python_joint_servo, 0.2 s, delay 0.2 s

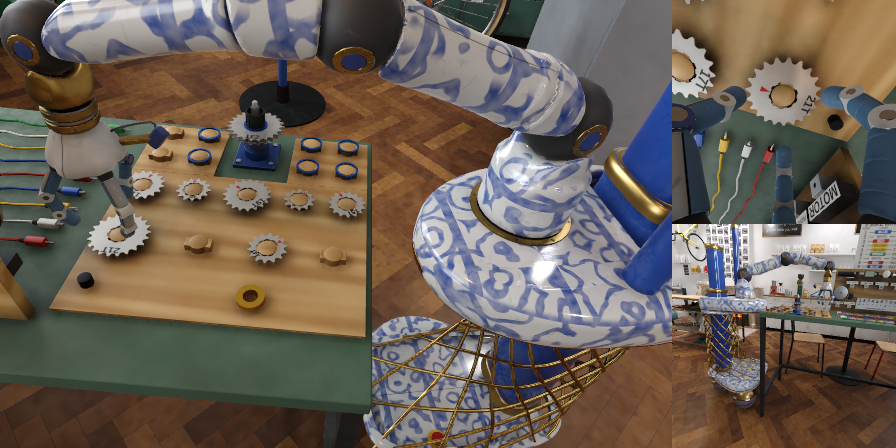R joints -10 62 -31 48 28 76 -84, 687 -20 928, 0 1 -100, 33 94 1, 76, tips 0 -46 146, 40 23 146, -40 23 146. Torso joints 531. Base. Camera 460 484 1401, -15 -69 -71, -99 13 8
arm.servo_j([-0.173, 1.074, -0.545, 0.834, 0.497, 1.333, -1.465])
arm.gripper.move(0.076)
arm.move_thumb(0.000, -0.046, 0.146)
arm.move_index(0.040, 0.023, 0.146)
arm.move_middle(-0.040, 0.023, 0.146)
torso.move(0.531)
base.move(0.000, 0.000, 0.000)

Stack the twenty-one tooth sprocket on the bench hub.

arm.servo_j([-0.195, 1.112, -0.579, 0.884, 0.549, 1.267, -1.506])
arm.move_thumb(0.000, -0.047, 0.146)
